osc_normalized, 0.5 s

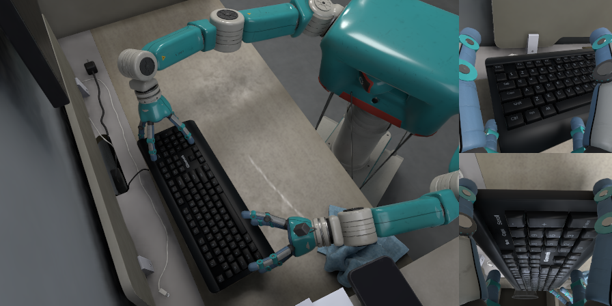R 681 -376 844, 17 37 -91, -38 88 29, 126, tips 0 -76 122, 75 0 122, 0 72 123, -72 0 123. L 780 -25 880, 63 -73 -26, -29 -53 80, 126, tips 0 73 123, 73 0 123, 0 -76 122, -73 0 123. Camera 1003 77 1642, -42 -31 -85, -60 80 0

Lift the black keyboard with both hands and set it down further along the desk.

[-0.289, -0.497, -0.008, -0.054, 0.024, -0.009, -0.87, 0.000, 0.015, -0.001, -0.017, 0.000, 0.001, 0.000, 0.000, 0.000, 0.000, 0.000, 0.000, -0.321, -0.470, -0.004, -0.065, -0.077, -0.162, -0.92, 0.000, 0.000, 0.000, 0.000, 0.000, 0.000, 0.000, 0.000, 0.000, 0.000, 0.000, 0.000]
